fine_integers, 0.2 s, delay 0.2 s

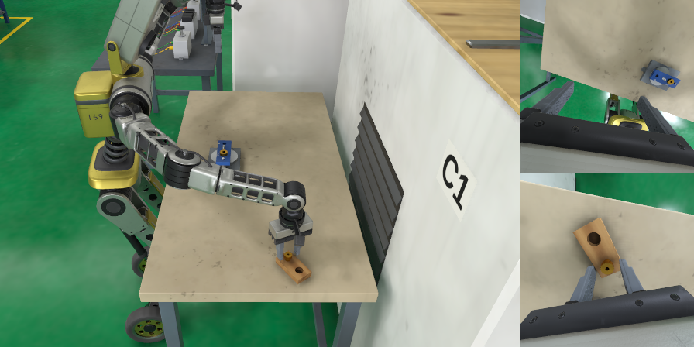R 476 -552 898, 0 0 -100, -97 -25 0, 42. L 349 250 1206, 0 0 -100, 0 -100 0, 110. Base. Camera 244 -1372 1820, 14 78 -60, 99 -16 2
47620,-55184,89798,24816,-19241,15,4166,34943,25028,120645,31410,17,8,11000,0,0,0

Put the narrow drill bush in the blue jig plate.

47652,-55167,89177,24827,-19253,42,4166,34937,25036,120646,31409,19,9,11000,-2,1,0
